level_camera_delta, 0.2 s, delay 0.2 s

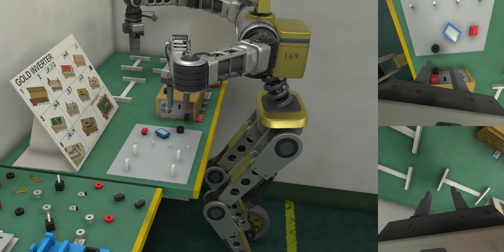R -209 574 1703, 0 100 -1, 44 0 -90, 47. L -17 621 1289, 0 100 0, -88 -1 47, 46. Base. Camera 710, 2 48 88, 100 -3 0

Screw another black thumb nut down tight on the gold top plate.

R500500500 L509530473500445500500 B500500500
